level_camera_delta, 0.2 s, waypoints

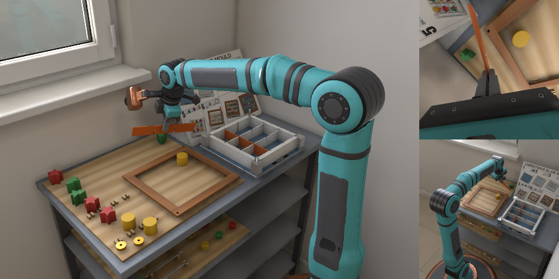R -152 621 1135, -22 95 22, 35 29 -89, 3. Camera 753, 0 51 86, 100 -1 0

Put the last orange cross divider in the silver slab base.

R583492481488531499497
